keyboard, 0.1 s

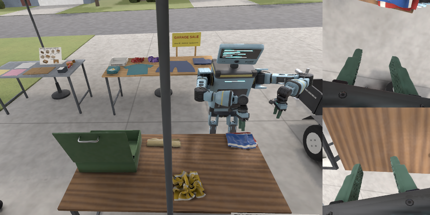R 538 943 1090, -1 93 -38, 3 38 93, 46. L 860 946 1239, 1 100 0, 5 0 100, 46. Base. Camera 1265, -3 56 83, 100 5 0

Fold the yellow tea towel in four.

B 0 -10 0.0
